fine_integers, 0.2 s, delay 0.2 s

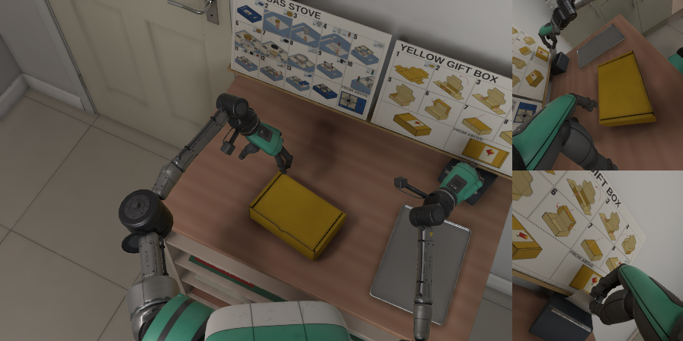R 782 -192 150, 61 -22 -76, 72 -25 65, 0, tips 15 40 124, 24 51 125, 7 51 125, -10 42 56, -22 42 52. L 594 290 142, -3 13 -99, -21 97 13, 96, tips 15 12 123, 24 -106 124, 6 -106 125, -10 -40 66, -22 -39 59. Base. Camera -88 -51 1437, 44 23 -87, 45 -89 -2
78162,-19187,14987,20508,14550,5298,0,1548,3963,12353,2370,5094,12515,711,5068,12504,-999,4177,5626,-2179,4188,5159,59363,28963,14191,3305,-31008,-2009,9600,1470,1209,12260,2355,-10606,12419,641,-10617,12530,-977,-4033,6586,-2165,-3919,5933,0,0,0

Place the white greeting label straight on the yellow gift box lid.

74511,-15180,18950,21695,15726,4127,0,1635,4805,12080,2239,4615,12328,621,4548,12230,-1004,4177,5632,-2121,4138,5190,59372,28957,14141,3301,-31007,-2012,9600,1469,1217,12257,2341,-10536,12471,636,-10591,12516,-980,-4039,6540,-2140,-3920,5901,6,-18,-1
